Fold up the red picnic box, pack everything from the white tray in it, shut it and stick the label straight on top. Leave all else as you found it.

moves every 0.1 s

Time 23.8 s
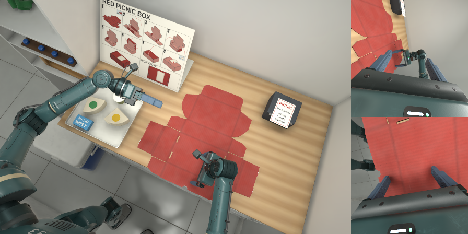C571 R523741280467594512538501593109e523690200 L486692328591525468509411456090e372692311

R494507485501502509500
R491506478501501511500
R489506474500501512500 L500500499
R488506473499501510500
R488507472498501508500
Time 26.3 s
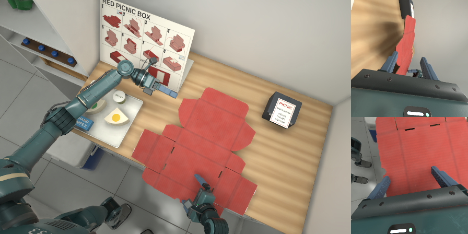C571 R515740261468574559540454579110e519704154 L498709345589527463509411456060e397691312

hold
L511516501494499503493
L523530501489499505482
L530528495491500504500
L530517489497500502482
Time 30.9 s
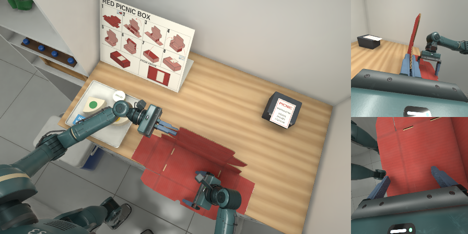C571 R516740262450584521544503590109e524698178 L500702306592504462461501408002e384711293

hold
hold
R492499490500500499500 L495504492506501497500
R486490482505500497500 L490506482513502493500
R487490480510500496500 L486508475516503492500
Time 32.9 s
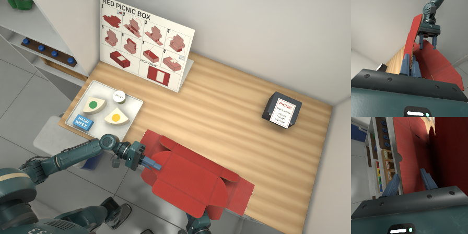C571 R514744251472546584525419552056e506706134 L485720275589507456471584454003e367720270

R502499502509500496500
R501495502503500498481
R502493503
R502493502500500500480
R501492502e507496499
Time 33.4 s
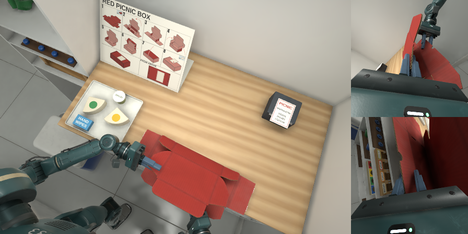C571 R515742252474540588522414545021e504707134 L485720275590507456471584454003e367720270

R500492502500500500479
R500493501
R500495499
hold
hold
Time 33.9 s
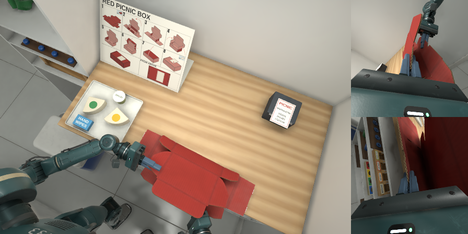C571 R515739253475539589522413545003e506706133 L485720274589507456471584454003e367720270

hold
R500501498500499500500 L499507500499500502500
R499502498506499497500 L499511498503502503500
R499503497511499495500 L498514496507503504500
R499503498509499496500 L498513497505503504500
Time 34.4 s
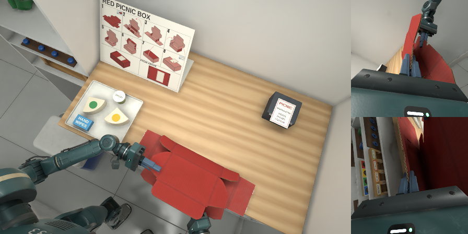C571 R515739252477533592518409537003e501709133 L484722273588510454469586460003e366720271

L499510499501501504500
hold
R500500499
hold
hold
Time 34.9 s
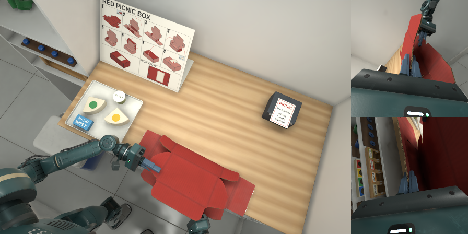C571 R515740252477530593516407534003e499710133 L484722273588512454469587462003e366719271

hold
hold
hold
hold
hold
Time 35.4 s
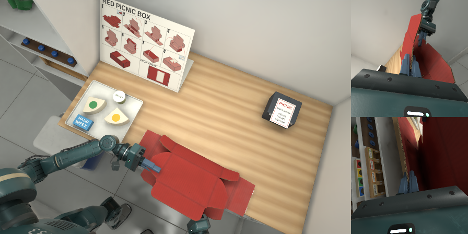C571 R515740252477530593516407534003e499710133 L484723273588512454468587462004e366719271

hold
hold
hold
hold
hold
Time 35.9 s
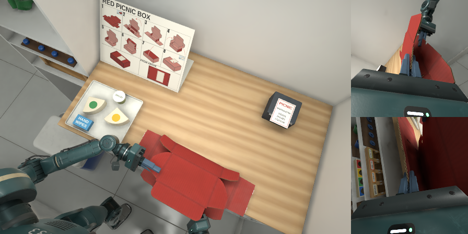C571 R515740252477530593516407534003e499710133 L484723273588512454468587462003e366719271

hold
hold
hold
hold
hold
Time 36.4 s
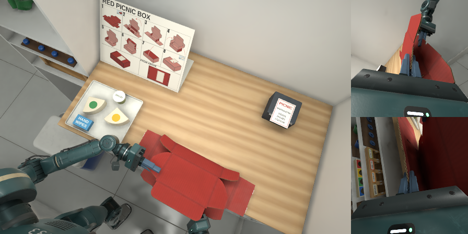C571 R515740252477530593516407534003e499710133 L484723273588512454468587462003e366719271

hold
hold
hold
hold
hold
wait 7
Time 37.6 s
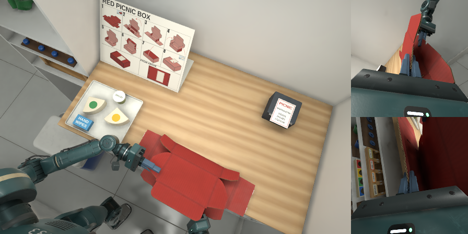C571 R515740252477530593516407534003e499710133 L484723273588512454468587462003e366719271

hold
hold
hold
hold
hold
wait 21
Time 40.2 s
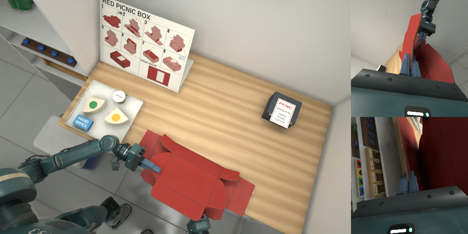C571 R515740252477530593516407534003e499710133 L484723273588512454468587462003e366719271

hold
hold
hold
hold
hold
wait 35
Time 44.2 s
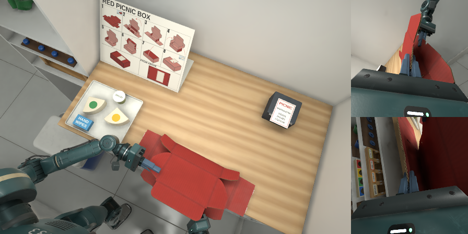C571 R515740252477530593516407534003e499710133 L484723273588512454468587462003e366719271

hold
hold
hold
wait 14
L503498507492499505500
L507489513485498507500
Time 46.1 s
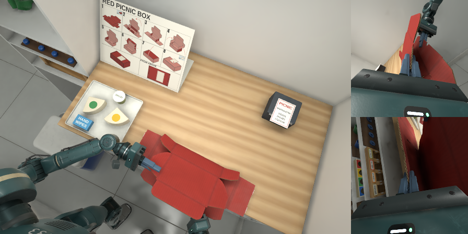C571 R515740252477530593516407534003e499710133 L485720274588510453467584456003e367719272

L509486517482498508500
L509486518481497508500
L509485518482497507500
R499501499498499501500 L510485519482497507500
R501500502493498504500 L510487520483498508500
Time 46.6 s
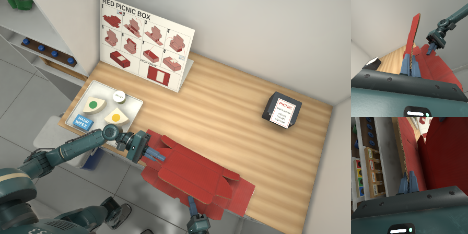C571 R515739252477531592518408535003e499710133 L489711282589505454461561431002e372718278

R504499506486497507500 L511489521483498508500
R506499508483497508500 L512490522483498508500
R505499508482498508500 L512491522482498508500e512493517
R505499507482499508500 L511492521482499508500e512492516
R505499507482499508500 L512493521482499508500
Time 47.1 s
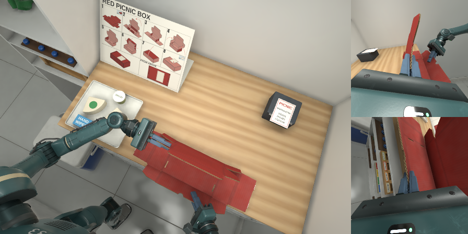C571 R517737256468552579528425560003e514703139 L495705294590503456458533416003e377715287

R506499508482499508500 L513495521482498509500
R506499508482499507500 L513497522483498509500
R506499508482499507500 L513498522483498508500
R505499508482499507500 L512499522484497508500
R503499507482500507500 L510501517488498506500
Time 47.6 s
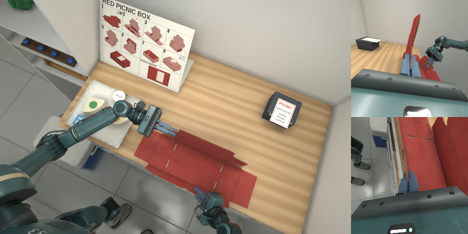C571 R520736260458569559535452580003e523700153 L500702306592503460460503408003e384711293

R502500506483500507500 L507502513493499504500
R502501506483500507500 L505502510495500503500
R501501506482500507500 L505503510496500502500
R501501505482500507500 L505503511497500502500
R501501505483500507500 L505503511497500502500
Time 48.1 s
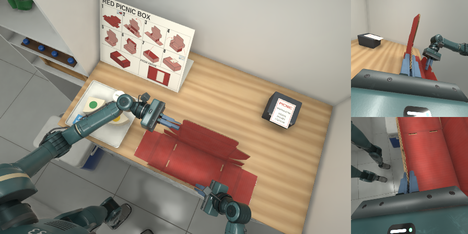C571 R521735262448577536539484590003e527696169 L503702311591503460460494409002e388710295

R501501505483500507500 L503503507
R501501504484500507500 L501503503500500501540
R500503503489500504500 L500502501500500500540
R499506501 L501501501500500500540
R499509500 L502501503498500501540
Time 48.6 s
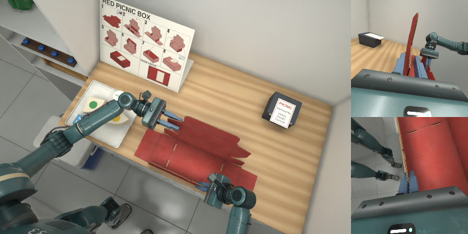C571 R522735263442578522540504592003e528693181 L503702313591503460460492409028e390709296

R499511499 L503501506496500502540
R499512499 L504502508495500503500
L505502508495500503500
hold
L502501502
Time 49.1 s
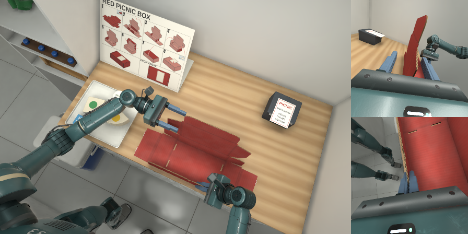C571 R522735263442578522540503592003e528693181 L504703316591504459460485409064e392708297

hold
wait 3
L503502502
hold
hold
hold
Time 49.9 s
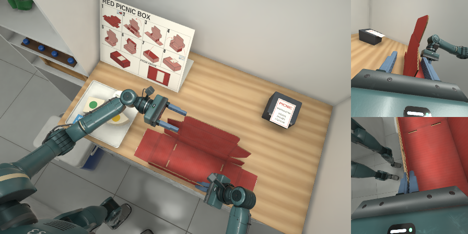C571 R522735263442579522540503592003e528693181 L505703316591504460460485409064e393708297

R498508499 L487500506500500500487
R498504499 L472500512500500500473
L465499514500499500500
R498503500 L467499512500499501480e471497503
L474500510496497505500e473494504
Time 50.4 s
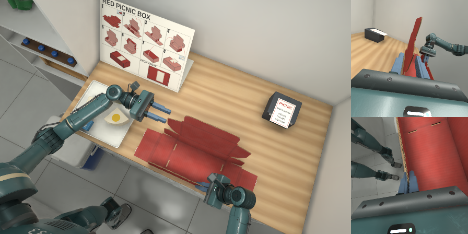C571 R522735263442579522540504592003e528693180 L492703321592504461462485409031e382708298

L482502508491495510494e475493505
L489503505488494512500e479492506
L493504503488494513496
L495504503488494513500
L496505502487494513497
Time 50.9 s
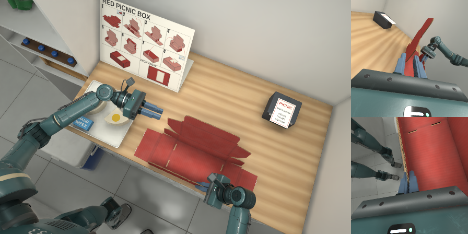C571 R522735263442579522540504592003e528693180 L485704323593518469479457412018e371703301

L496504502487493513500
L497504501488493513500
L497505501488494513500
L497507502488494513494
L498508502488494512500
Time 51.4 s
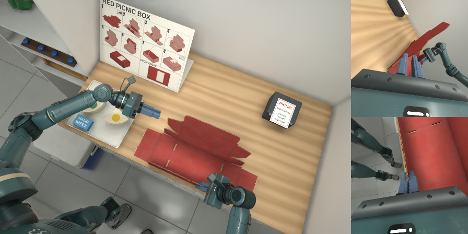C571 R522735263442579522540504592003e528693181 L483707324591533475502436423012e366696306

L498509501488494512500
L498511502488493513500
L499513502487493513497
L500515503487494513500
L500518503488494513500
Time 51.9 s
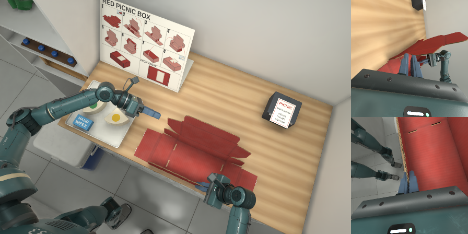C571 R522735263442579522540504592003e528693181 L482714325585548476526423442008e367692309

L501522503488494513500
L502525503488494513500
R499503500 L503526503488494513500
L504527503488494513503
L507529502488493513503
